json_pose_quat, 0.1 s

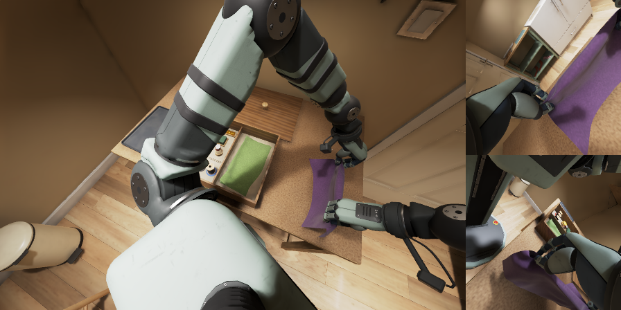R 331 -84 129, 1 1 -100, -38 92 0, 0, tips 16 41 101, 18 53 104, 3 39 104, -11 44 103. L 504 -8 126, 1 0 -100, -39 92 0, 0, tips 15 -35 104, 19 -47 105, 4 -37 105, -9 -36 47. Base. Head 48 60. Camera 98 49 567, 33 38 -86, 75 -67 0
{"right": {"position": [0.331, -0.084, 0.129], "rotation": [0.006, -0.196, 0.981, 0.001], "gripper": 0.000, "thumb": [0.016, 0.041, 0.101], "index": [0.018, 0.053, 0.104], "middle": [0.003, 0.039, 0.104], "ring": [-0.011, 0.044, 0.103]}, "left": {"position": [0.504, -0.008, 0.126], "rotation": [0.004, -0.198, 0.980, 0.001], "gripper": 0.000, "thumb": [0.015, -0.035, 0.104], "index": [0.019, -0.047, 0.105], "middle": [0.004, -0.037, 0.105], "ring": [-0.009, -0.036, 0.047]}, "base": [0.000, 0.000, 0.000], "head": [0.842, 1.042]}

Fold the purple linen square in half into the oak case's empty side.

{"right": {"position": [0.331, -0.084, 0.157], "rotation": [0.004, -0.196, 0.981, 0.001], "thumb": [0.015, 0.048, 0.097], "index": [0.017, 0.050, 0.103], "middle": [0.004, 0.037, 0.103]}, "left": {"position": [0.504, -0.008, 0.152], "rotation": [0.002, -0.198, 0.980, 0.001], "thumb": [0.015, -0.052, 0.097], "index": [0.019, -0.040, 0.102], "middle": [0.004, -0.030, 0.100]}}
